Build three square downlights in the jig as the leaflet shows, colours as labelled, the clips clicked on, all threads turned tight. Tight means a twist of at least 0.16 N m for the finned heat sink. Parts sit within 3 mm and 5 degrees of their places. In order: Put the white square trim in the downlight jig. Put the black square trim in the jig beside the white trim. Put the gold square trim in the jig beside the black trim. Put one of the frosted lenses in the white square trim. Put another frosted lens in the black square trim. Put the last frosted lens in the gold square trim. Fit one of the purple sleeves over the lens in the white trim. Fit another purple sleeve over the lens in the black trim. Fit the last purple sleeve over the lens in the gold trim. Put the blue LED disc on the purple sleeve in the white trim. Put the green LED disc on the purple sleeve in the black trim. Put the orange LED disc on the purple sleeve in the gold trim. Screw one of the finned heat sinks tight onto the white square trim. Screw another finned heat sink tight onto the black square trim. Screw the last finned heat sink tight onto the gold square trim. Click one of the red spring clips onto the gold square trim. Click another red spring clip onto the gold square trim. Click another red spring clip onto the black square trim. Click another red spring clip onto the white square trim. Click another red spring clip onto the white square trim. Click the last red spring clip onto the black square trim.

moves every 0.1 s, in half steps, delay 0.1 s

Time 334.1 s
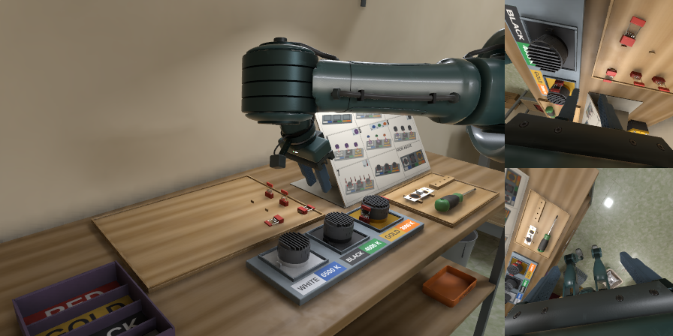C521 R679534458500600499600500491110e744491423 L533586451544586527444503582035e508517364

L406510488522506470500e502526483
Re502500499 L427530492522506470500e498534507
L451548496522506473500e495534527
L476548499520504477500
L493538501516504482500
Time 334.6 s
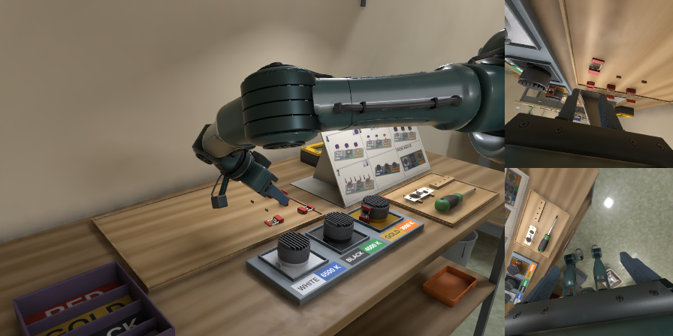C521 R678534458500600499600500491110e744491423 L516595449566564539448501585035e507525366

L501520502508502491500
hold
L500500500500500500500
L500500500
hold
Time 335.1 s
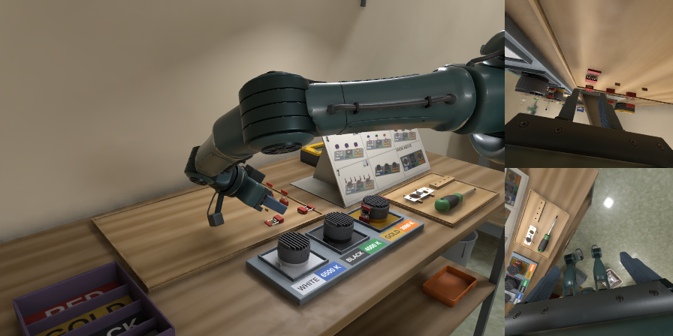C521 R679534458500600500600500491110e744491423 L516597449569559541449500586035e507526369

hold
L503512500500498500500
L504526499
L504530499
L502528499
L502522499e498496520
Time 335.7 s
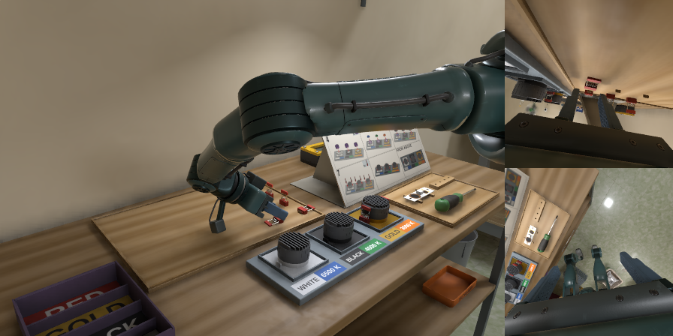C521 R678534458500600499600500491110e744491423 L517602449569559542448500585035e507526372

L500514500e498492517
L500508500
hold
L499502498
L499502498500500500482
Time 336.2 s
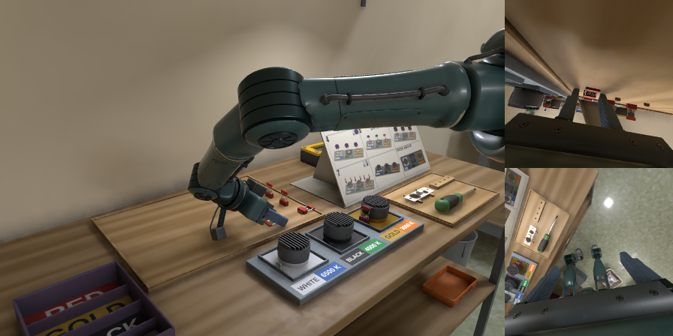C521 R679534458500600500600500491110e744491423 L517605449569559542448500585035e506525374

hold
L500502500
hold
hold
L500502500498500501494
hold
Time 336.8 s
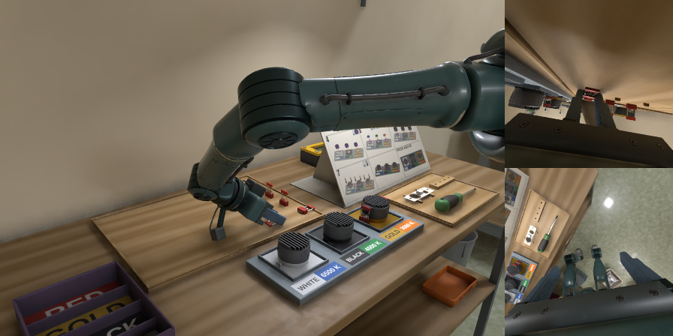C521 R679534458500600500600500491110e744491423 L517605449569559542448500585021e506525374

hold
L500498500
L500492500
L500484500e501490489
L500478500500500503500e500486490
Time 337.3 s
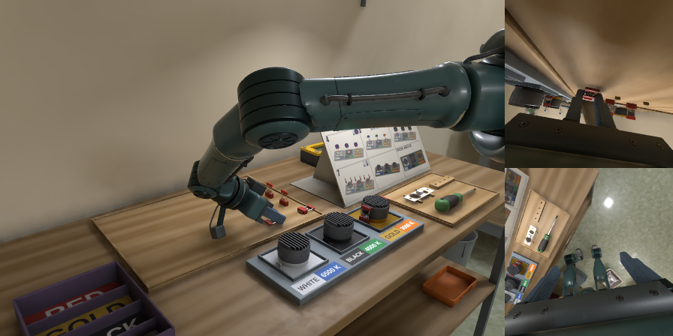C521 R678534458500600499600500491110e744491423 L517603449569559542448500585021e506525373

L499478498493500513500
L498480497484500525500
L495482497482500532500
L492482496482500532500
L487482493480500533500
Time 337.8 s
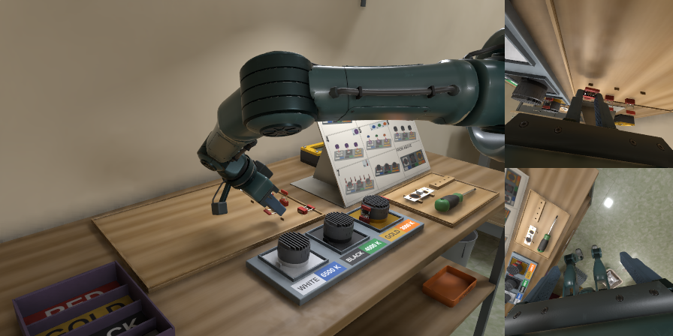C521 R679534458500600499600500491110e744490423 L516598448553578533448500585021e507519368

L481484489480500533500
L478490485480500533500
L476496483479500532500
L474500480479500532500
L474502480480502533500
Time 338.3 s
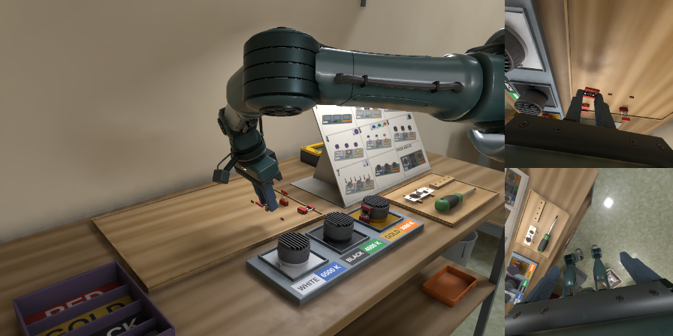C521 R679534458500600499600500491110e744490423 L510595444529594518448500585021e508514367

L471502480480502533500
L472502481482500532500
L472502481482500532500
L473500478479500532500
L473502478479500532500e497508515
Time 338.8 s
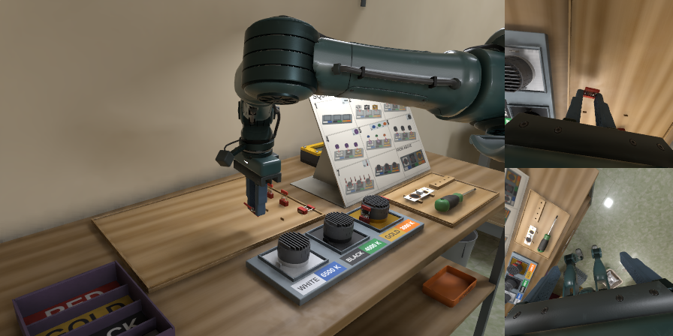C521 R678534458500600500600500491110e744490423 L503596439499600500449499586021e507511370

L474504480480500533500
L476508483480500533500
L478512485480500533500
L482516486480500533500
L487518490480500533500
